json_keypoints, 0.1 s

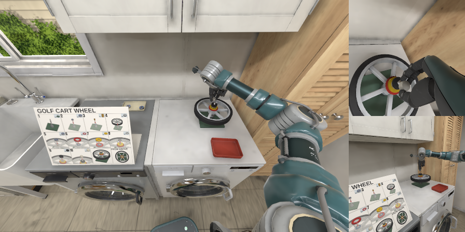R 601 -393 1046, 1 -3 -100, 43 -90 3, 16, tips 15 31 124, 24 61 125, 6 62 126, -10 43 55, -22 42 51. Base. Camera 132 -27 1452, 68 -19 -71, -27 -96 0
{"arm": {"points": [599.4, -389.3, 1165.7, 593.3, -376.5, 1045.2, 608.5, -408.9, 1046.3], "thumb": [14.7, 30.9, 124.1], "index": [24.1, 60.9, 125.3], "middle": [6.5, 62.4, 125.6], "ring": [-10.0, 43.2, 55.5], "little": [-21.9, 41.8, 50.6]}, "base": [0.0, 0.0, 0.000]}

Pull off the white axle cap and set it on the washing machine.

{"arm": {"points": [584.5, -333.7, 1142.9, 581.1, -327.8, 1022.6, 590.0, -346.5, 1023.3], "thumb": [15.8, 40.2, 122.0], "index": [23.1, 56.9, 124.3], "middle": [5.7, 57.5, 123.5], "ring": [-10.2, 43.5, 55.3], "little": [-21.5, 41.7, 50.6]}}
